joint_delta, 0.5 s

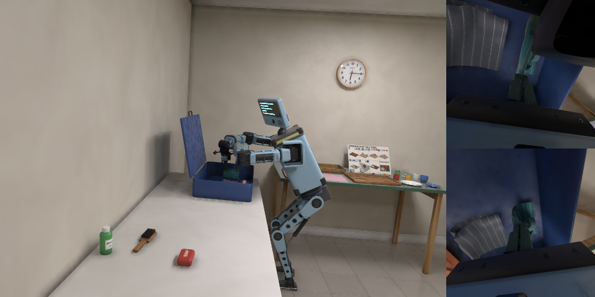R joints 126 -1 -102 62 -80 98 62, 548 -12 101, -10 -25 -96, 2 -97 25, 2. L joints 111 22 -82 110 80 -83 89, 453 -7 100, 10 -25 -96, 2 -97 25, 5. Torso joints 374. Base. Camera 271 2495 662, 12 -98 -16, -99 -13 6

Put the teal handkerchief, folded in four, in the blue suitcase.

R468456487457484478504503 L475548473533472532488502 T499 B500500500
